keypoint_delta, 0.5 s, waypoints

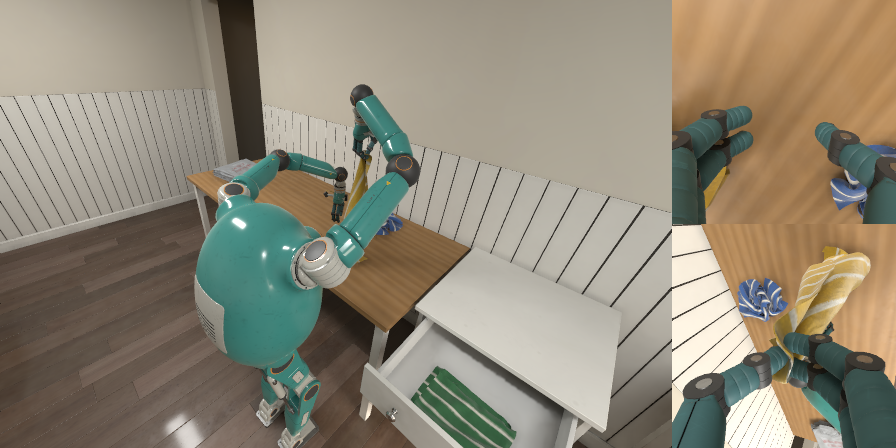R 132 326 1057, 19 89 40, -78 39 -49, 0, tips 0 -6 142, 12 8 145, -12 7 145. L 49 734 1272, 2 100 1, 34 -1 94, 50, tips 0 34 145, 12 -33 147, -12 -33 147. Base. Camera 1666, 2 52 85, 100 -5 0

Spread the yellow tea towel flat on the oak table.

R536545465500505491492506486t500506497i500494498m500495498 L500500500499500496502500504t500500500i500500500m500500500 B500500500
